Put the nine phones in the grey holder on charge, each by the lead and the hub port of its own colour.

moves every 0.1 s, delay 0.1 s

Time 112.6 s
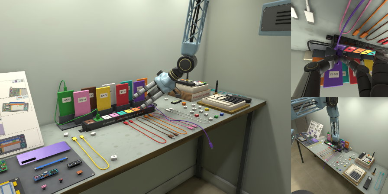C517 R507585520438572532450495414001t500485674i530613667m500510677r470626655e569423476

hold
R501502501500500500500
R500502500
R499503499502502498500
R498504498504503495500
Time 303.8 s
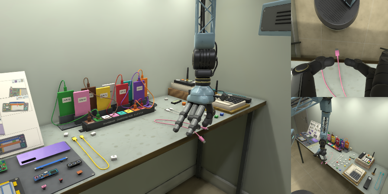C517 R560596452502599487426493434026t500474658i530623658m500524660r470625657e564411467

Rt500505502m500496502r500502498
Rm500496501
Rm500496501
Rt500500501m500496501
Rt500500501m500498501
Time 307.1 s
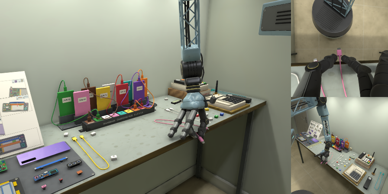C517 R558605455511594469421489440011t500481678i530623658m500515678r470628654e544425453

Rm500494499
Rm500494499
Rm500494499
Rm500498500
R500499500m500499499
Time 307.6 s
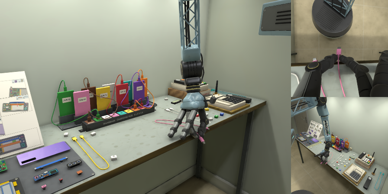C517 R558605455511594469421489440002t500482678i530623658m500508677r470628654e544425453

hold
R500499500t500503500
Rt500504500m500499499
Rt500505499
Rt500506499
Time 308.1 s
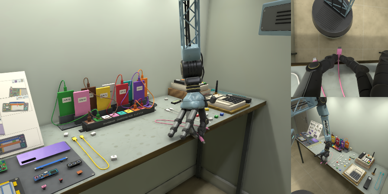C517 R558604455510594469421489440002t500484678i530623658m500509677r470628654e544425453

Rt500513495m500496498
Rt500515493m500495498
Rt500513493m500493498
Rt500510494m500494498
Rt500507495m500494499
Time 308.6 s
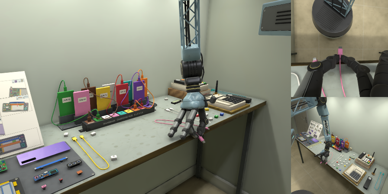C517 R558604455510594469421489440000t500490676i530623658m500512677r470628654e544425453

Rt500505495
hold
hold
hold
hold
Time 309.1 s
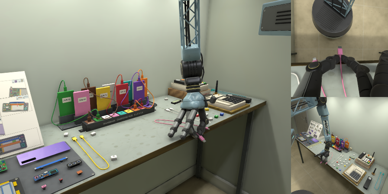C517 R558604455510594469421489440000t500490673i530623658m500512678r470628654e544425454

Rt500493500m500504499
Rt500494499
hold
Rt500494499i500503497m500505501
Rt500494500m500503501
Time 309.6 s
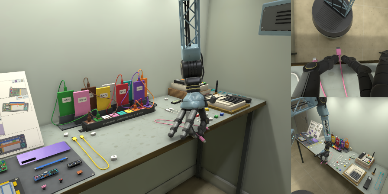C517 R558604455510594469421489440007t500485672i530623658m500515677r470628654e544425454

Rt500495501
Rt500498502
Rt500503502
Rt500504502
Rt500504502
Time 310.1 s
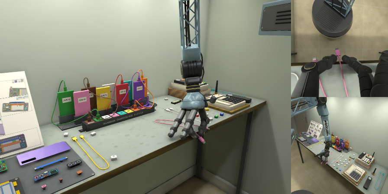C517 R558604455510594469421489440014t500480674i530623658m500517678r470628654e544425453

Rt500506501
Rt500507499
Rt500506497
Rt500500497
Rt500495498
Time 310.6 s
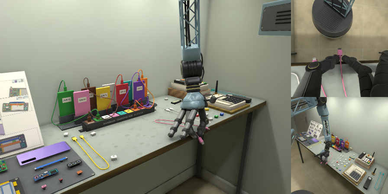C517 R558604455510594469421489440006t500488674i530623658m500517678r470628654e544425454

hold
Rt500493499
Rt500493500
Rt500495501
Rt500499502
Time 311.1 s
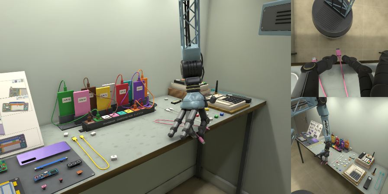C517 R558604455510594469421489440013t500481672i530623658m500517678r470628654e544425453

Rt500504502
Rt500504502
R501499499t500504502
Rt500506501
Rt500503500
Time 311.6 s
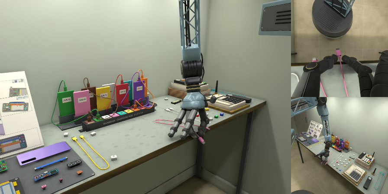C517 R558604455511594469421489440011t500483675i530623658m500517678r470628654e544425454

R500499500t500498500
Rt500495500m500501500
Rt500495500
hold
Rt500507500m500495500
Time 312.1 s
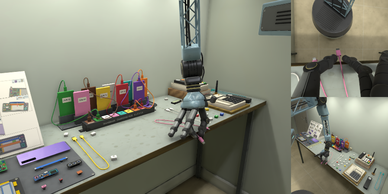C517 R558604455510594469421489440013t500482675i530623658m500518678r470628654e544424453

Rt500507500m500495500
Rt500507500m500495500
Rm500494499
Rm500495499
Rt500503499m500493498
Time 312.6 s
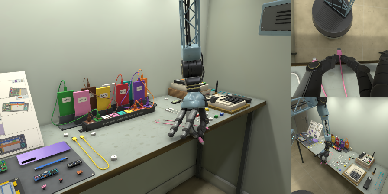C517 R558604455511594469421489440002t500488675i530623658m500513678r470628654e544425453

Rt500504498m500492497
Rt500506498m500491496
Rt500507497
hold
Rt500508497
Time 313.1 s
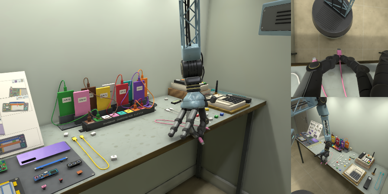C517 R558604455511594469421489440000t500488675i530623658m500511678r470628654e544425453

hold
hold
R507490492
R514478484
R518465479501500500500
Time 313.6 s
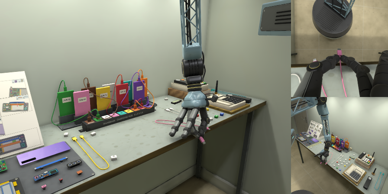C517 R560601453511594469421489440000t500489675i530624658m500512678r470628654e545423454

R518457478502500500500e512454488
R515449481504499500500e503449469
R511444486504499500500e500445457
R506441490505499500500e504443454
R504441494505499500500e509444453
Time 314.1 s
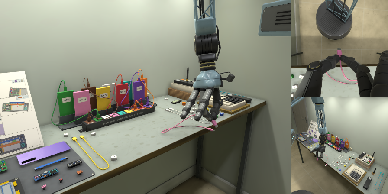C517 R567579444510596474422491439000t500489675i530624658m500512678r470628654e550398444

R502441496505499500500e511446448
R497441494505499500500e512449441
R493441492505499500500e516450437
R487443488505499500500e524453442
R482446484504499499500e532456451
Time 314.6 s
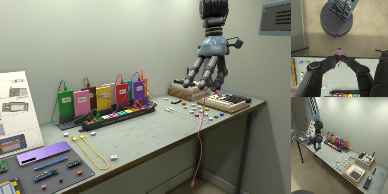C517 R566545441508599485423497437000t500489675i530624658m500512678r470628654e559369418

R473450479503499499500e535461457
R463454474e535467463
R451463476502500500500e525479473
R441475485502500502500e507492480
R437492502503499504500
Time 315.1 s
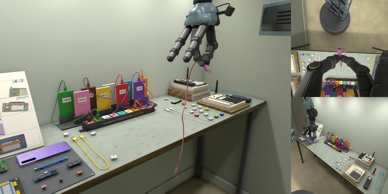C517 R548522429508599491423500436000t500489675i530624658m500512678r470628654e576350397

R438509518505499507500
R444522530507499509500
R450530537508498511500
R454534538509498513500
R456536537510498514500
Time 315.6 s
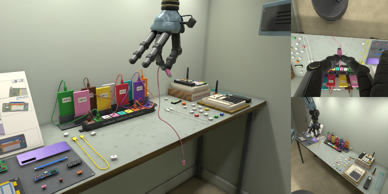C517 R518530441495600501425497434000t500489675i530624658m500512678r470628654e565358400

R457537536511498514500
R458540534511498514500
R459543533511498514500
R459545532510498513500
R460547531509498512500e487553556
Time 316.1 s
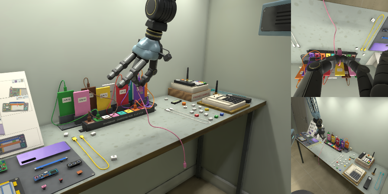C517 R495551459473594518428493431000t500489675i530624658m500512678r470628654e554376421

R461549530508498511500e488558553
R466551531507499509500e488560546
R471550530505499507500
R475541530
R477528530
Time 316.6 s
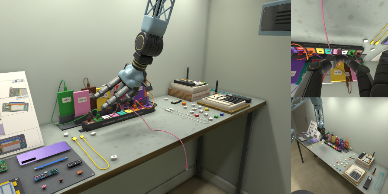C517 R476576474460587527431490428000t500489675i530624658m500512678r470628654e545404442

R480515528
R483506522
R489501514
R496500506
hold
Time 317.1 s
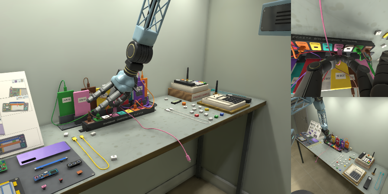C517 R467582485459587527431490428000t500489675i530624658m500512678r470628654e542416446

hold
hold
hold
hold
hold
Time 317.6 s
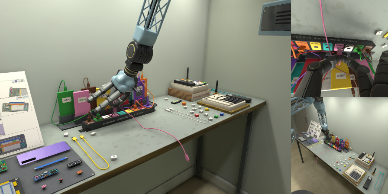C517 R467582485459587527431490428000t500489675i530624658m500512678r470628654e542416446

hold
hold
hold
R501502501503497503500
R501504502505495506500
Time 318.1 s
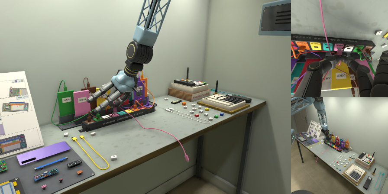C517 R467582485458587528432490428000t500489675i530624658m500512678r470628654e542416446

R501505503506493507500
R500503502506493506500
R500502500503496504500
hold
R500500501500500501500
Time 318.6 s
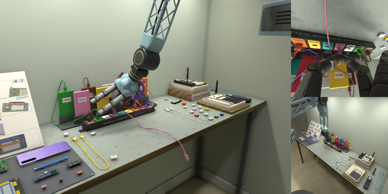C517 R467583486448580530439490421000t500489675i530624658m500512678r470628654e548421456

R501500500
hold
hold
hold
R499501500
R499502501500500499500
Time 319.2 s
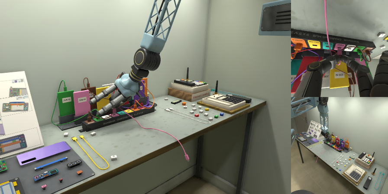C517 R467584486448580530440490421000t500489675i530624658m500512678r470628654e549421457

R498502501
R498501501
R499502500
R500503500
R501504500
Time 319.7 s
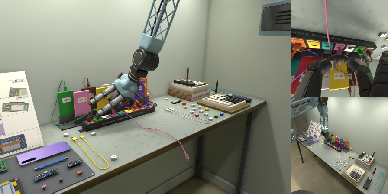C517 R466584486448580530439491421000t500489675i530624658m500512678r470628654e547422456

R501504500
Re501504503
R500503499t500499500i500503497m500495499
Rm500493498
hold
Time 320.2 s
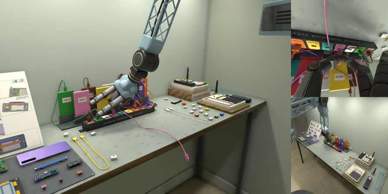C517 R466585487448580530439491421000t500489675i530624657m500512678r470628654e548423457

R501503500t500501499m500492497
Rt500503499m500491497
Rt500504498m500491496
R501505499502499501500
R502507498504499502500
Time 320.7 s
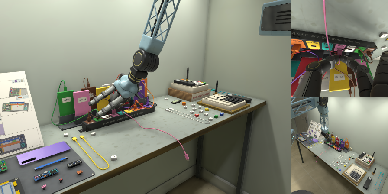C517 R466585486448580530439491421000t500488675i530624657m500511678r470628654e548423457

R502509498503499501500
R501510499t500502500m500497499
R501510500t500503501m500494499
R501508501t500504501m500494499
Rt500505501m500494499
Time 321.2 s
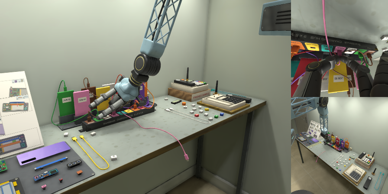C517 R466587486446578533441493420000t500488675i530624657m500512677r470628654e547426457

Rt500505500
hold
hold
R500503500
R500499500
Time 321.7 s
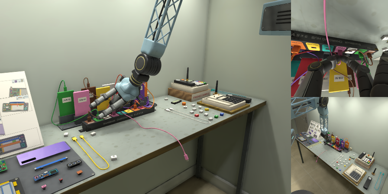C517 R467587486446577533441492420000t500490676i530624657m500513678r470628654e547426458

R500499501
Rt500498498m500492497
Rt500496498m500491497
Rt500497497
Rt500496498m500504500
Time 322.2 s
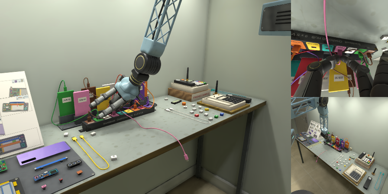C517 R467587486446578532441493420001t500488676i530625657m500512678r470628654e547425457

Rt500495498m500504500
R501500501t500492500i500503497
Rt500489502m500504499
Rm500505500
Rt500494502i500503497m500505500
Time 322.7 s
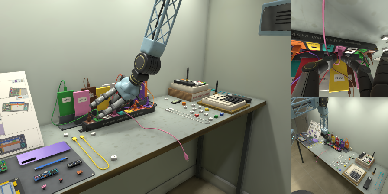C517 R467587486446578532441493420012t500480674i530625657m500515678r470628654e547425457

Rm500506500
Rt500497501m500506500
Ri500503497
hold
Ri500503497
